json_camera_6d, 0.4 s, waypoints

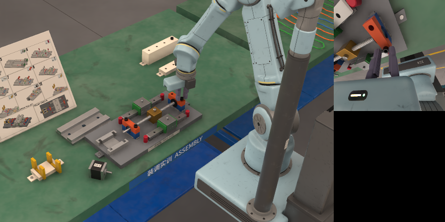R 60 -55 1870, -5 77 63, 87 -27 40, 18. Base. Camera 1217, 4 -77 -63
{"arm": {"position": [0.060, -0.055, 1.870], "rotation": [-0.482, -0.575, 0.661, 0.875, -0.270, 0.403], "gripper": 0.018}, "base": [0.000, 0.000, 0.000]}

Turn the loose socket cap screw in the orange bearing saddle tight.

{"arm": {"position": [0.057, -0.055, 1.871], "rotation": [-0.700, -0.478, 0.530, 0.712, -0.415, 0.566], "gripper": 0.000}, "base": [0.000, 0.000, 0.000]}
